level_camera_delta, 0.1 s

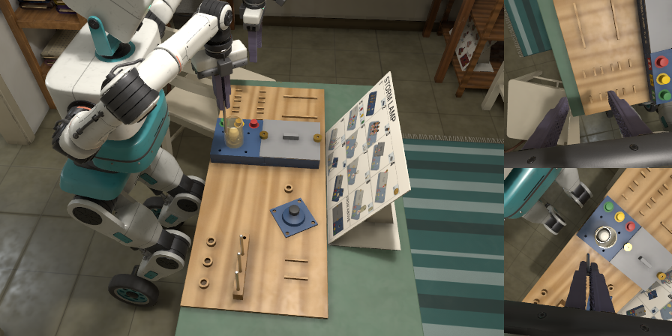R -89 785 881, 0 100 -1, 90 0 43, 6. L -3 860 1218, 0 100 0, -19 0 -98, 71. Base. Camera 1049, -1 77 64, 100 2 0

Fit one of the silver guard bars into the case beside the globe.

R488504562501490500494 L500500500500500500500 B500500500
